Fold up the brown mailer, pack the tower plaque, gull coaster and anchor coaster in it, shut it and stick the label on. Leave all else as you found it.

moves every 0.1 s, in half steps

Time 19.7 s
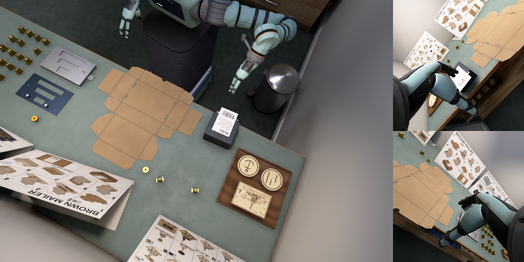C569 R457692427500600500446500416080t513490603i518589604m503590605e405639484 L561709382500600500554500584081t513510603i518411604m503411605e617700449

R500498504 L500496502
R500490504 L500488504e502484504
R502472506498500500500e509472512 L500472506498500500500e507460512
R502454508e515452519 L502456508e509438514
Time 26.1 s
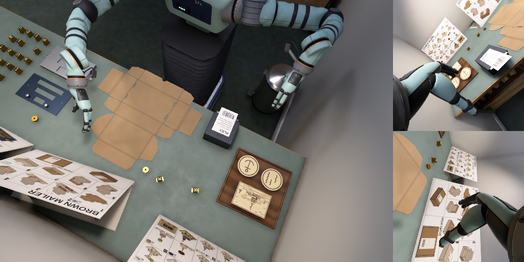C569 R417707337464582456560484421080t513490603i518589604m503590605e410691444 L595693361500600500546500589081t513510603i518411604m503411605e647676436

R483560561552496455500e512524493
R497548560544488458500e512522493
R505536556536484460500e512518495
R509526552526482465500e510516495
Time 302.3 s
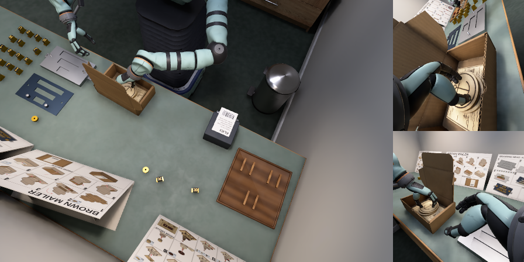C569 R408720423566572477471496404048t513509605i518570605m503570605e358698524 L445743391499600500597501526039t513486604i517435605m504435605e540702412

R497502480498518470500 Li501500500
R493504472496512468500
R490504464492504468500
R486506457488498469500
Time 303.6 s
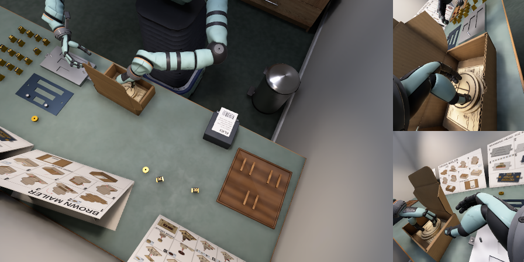C569 R404722410585542469466500406048t513509605i518570605m503570605e364712518 L445743391500600500597500526039t513486605i517435605m504435605e540702412

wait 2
L502502502
L502508502
L502512500
R502498500 L502514500t500501500
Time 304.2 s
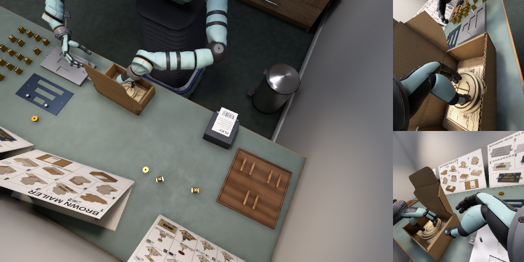C569 R405722410585542469466499406048t513509605i518570605m503570605e364712518 L445743391500600500597500526039t512487605i517435605m504435605e539702412

L502516500
L502518500i501500500
Lm500499500
hold
Lt501500500
Lm500499501
L504518502i500499501
R512498491 Lm499498501
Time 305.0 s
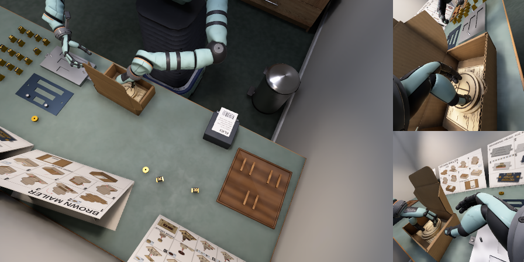C569 R405722410585542469466500406048t513509605i518570605m503570605e364712518 L445743391500600500596501526040t513487604i518435605m504435605e539702412

R533498476 L502520502
R547498474
R547502482
R544506496 Lt501499501
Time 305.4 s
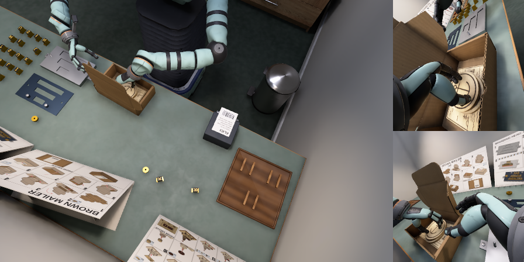C569 R413722406585542469466500406048t513509605i518570605m503570605e366713512 L445743391499600500596501526040t512487604i518435605m503435605e539702412

R540510506 Li501498500
R538510506 Lm500498501
R538506496
R535498484
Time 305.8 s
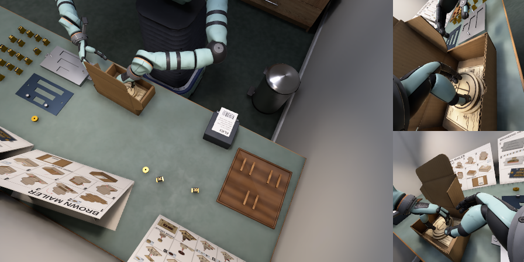C569 R422724406585542469466499406048t513509605i517570605m503570605e368715511 L445743391500600500596501526040t512487604i518435605m503435605e539702412

R527488471
R520486463 Li500498500m501498501
R514486459 Lt501499501
R508488458i501502501
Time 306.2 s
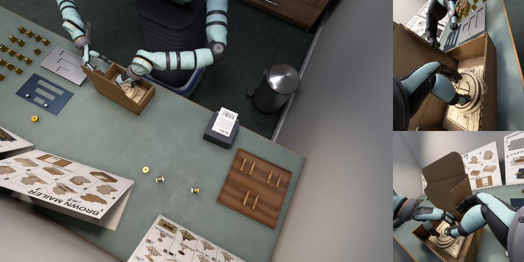C569 R426722399585542469466500406047t513509605i517568605m503569605e371714503 L445743391500600500596500526040t513487605i518434605m503435605e539702412

R504492458
R500494460 Li499500500
R496498464m500503500 Li499501500
R499500474i500499499
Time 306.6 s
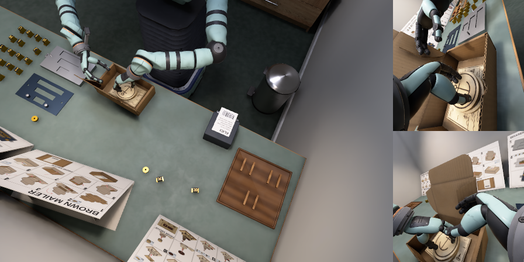C569 R426721391585542469466500406048t513509605i518570606m503568605e375713496 L445743391500600500596500526040t513487605i518433605m504434605e539702412

R499500486 Lt501499500
Rm501503500 Li500501500
hold
Li501502500
Rm501503500 Lm500499501
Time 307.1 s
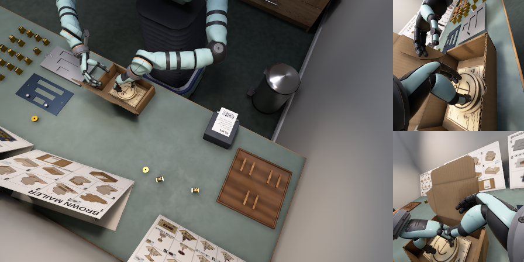C569 R426721389585542469466499406048t513509605i518569605m504569605e376712495 L445743391500600500596500526040t513487605i518434605m504434605e539702412

Rm500504500
Li500501500
hold
Lt500499500
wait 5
Li499500500
hold
Rm500502499 Lt501498500m500499500
hold
hold
hold
hold
Lm500499501
Rm500503500
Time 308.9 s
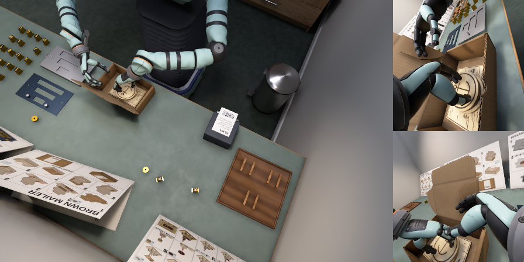C569 R426721389585542469466499406048t513508605i518569605m503570605e376712495 L445743391500600500597501526040t513487604i517435605m503434605e539702412

R501500514m500503501 Li501500500
R506500538
R505502554 Lm500500501
R501504560m499501500
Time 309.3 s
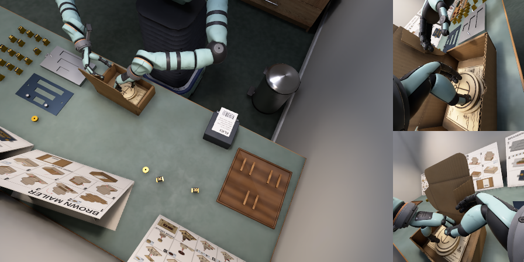C569 R427721398585542468466499406049t513508605i518569605m504572606e373713501 L445743391500600500597501526040t513487604i518435605m504434605e539702412

R501500562502496504500 Li500500501
R507492564507488514500m500499500
R511490550507486514500m500498500
R507494524
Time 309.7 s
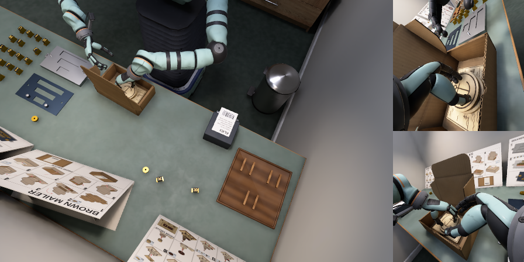C569 R428721409583550475471500404049t513508605i518569605m503571605e367711508 L445743391499600500597501526040t513487604i518435606m503434605e539702412

Li500499500
hold
hold
Lt500497501
hold
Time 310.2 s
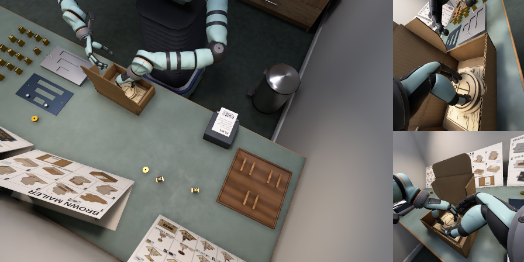C569 R428721410583550476472500404049t513508605i518569605m503570605e367710509 L445743391499600500597501526040t513487605i518435606m503434605e539702412

R500498496
hold
R500500498 Li500499500
hold
Li500498500
Rt500501500i500497501m500497500 L504516500t501500500i500496500m500498500
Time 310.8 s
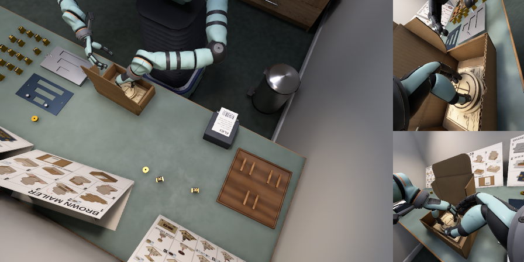C569 R428721409583550476472500404049t513508605i518569605m503570605e367710509 L445743391500600500597500526040t513487605i518434606m503434605e539702412

Rt500503500i500496501m500495500 L504492500t500503500i500493499m500494500
Ri500496500 L506462500502498502500t500504500i500493499
Rt500504500 L522442497510490505500t500505500i500497500
Rt500502499i500497499m500498499 L542440494520484509500i500501501m500499500
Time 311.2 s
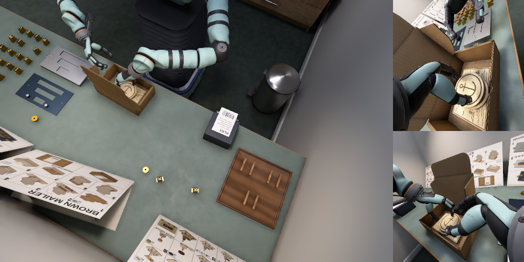C569 R428721409584549476472500404041t513512605i518565605m503566606e367710509 L448735390497600506595501531049t513490605i518428605m503429605e542698411

Rt501510498i499493499m500496499 L551446487525482511500m500501500
R506498502500500504500t500502500i500499500m500499500 L551456481527480511500i500502500
R522500495505498516500t500499500i500503500m500501500 L551470477527482513500
R539502488508496530500 L553480473527484515500
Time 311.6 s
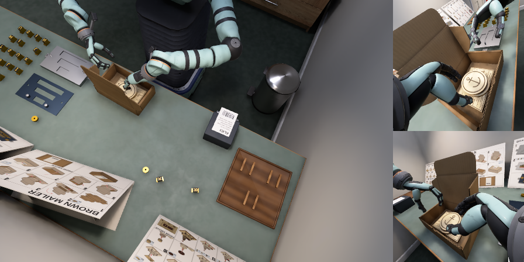C569 R431721408579557478473500404037t513515604i518564605m503564605e367709506 L459727386486596524589502545049t513491605i518430605m503430606e553694412

R549500485510496536500 L554486469527484517500
R549500487510496536500t500499500 L554490469525484517500
R543500486508494536500 L553492471525484517500
R537502484506492536500 L553492471525484517500
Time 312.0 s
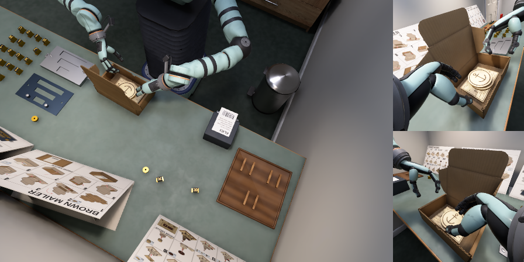C569 R440722405564575484477499403040t513513604i518566605m503565605e372702494 L469725380472588538584503555049t513491605i518430605m503430606e563696415

R529502484506488534500 L553492471525484517500
R523504483504484532500 L553492471525484517500
R519504481502482532500 L551492471523484517500
R517502479504482532500 L547494472523484517500
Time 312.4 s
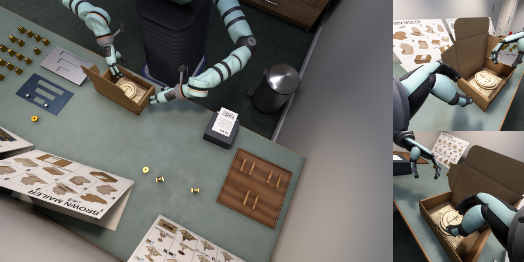C569 R445724400541591494490498401040t513513604i518566605m503565605e379695483 L482723372453573550575503567049t513491605i518430605m503430606e570698419

R515504479504482532500 L538494466525486519500
R513508481502482530500 L524496459525486519500
R511512481500480530500 L497500448521488519500
R509518480500480530500 L473502441519490519500e417532476
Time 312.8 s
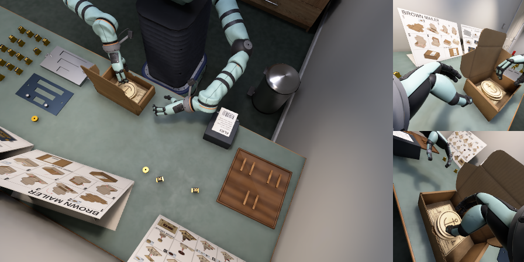C569 R448727395519598500506499400040t513513604i518566605m503565605e387690475 L485722361438555556568501574049t513491605i518430605m503430606e566702418

R503530480499478526500 L459506438517490519500e390528474
R497542480497474524500 L455508442515490517500e380508474
R493550484495476518500 L468504472511494509500e417496484
R493550490495482512500 L486500499e468498494
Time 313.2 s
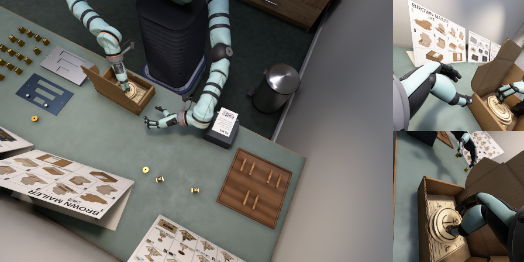C569 R446738390503600500524500403040t513513604i518566605m503565605e393693472 L477723351430541558564499577049t513491605i518430605m503430606e545705414

R498540496496492508500
R500528500
R500514504500500500500
hold
